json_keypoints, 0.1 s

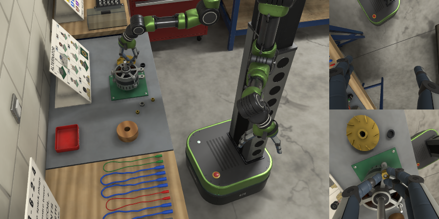R 497 -329 139, -4 2 -100, -89 46 5, 5, tips 0 -13 145, 12 13 147, -12 5 145. L 199 481 256, 0 0 -100, -81 59 0, 126, tips 0 75 145, 12 -74 147, -12 -74 147. Base. Camera 798 1128 1439, -20 -62 -76, -94 34 -3
{"right": {"points": [501.8, -331.3, 259.0, 507.6, -334.7, 138.5, 485.6, -323.3, 139.7], "thumb": [0.0, -12.7, 144.7], "index": [11.5, 13.3, 147.3], "middle": [-11.5, 5.1, 145.1]}, "left": {"points": [199.0, 480.8, 376.2, 140.0, 523.6, 256.1, 258.1, 437.6, 256.3], "thumb": [0.0, 75.2, 145.4], "index": [11.5, -74.1, 146.5], "middle": [-11.5, -74.1, 146.5]}, "base": [0.0, 0.0, 0.000]}

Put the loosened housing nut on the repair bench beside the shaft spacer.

{"right": {"points": [500.8, -332.8, 261.9, 504.5, -334.6, 141.5, 486.7, -325.5, 142.5], "thumb": [0.0, -2.9, 140.6], "index": [11.5, -1.1, 141.4], "middle": [-11.5, 4.3, 144.7]}, "left": {"points": [198.5, 481.2, 376.1, 139.7, 524.1, 256.0, 257.7, 438.0, 256.2]}, "base": [0.0, 0.1, 0.000]}
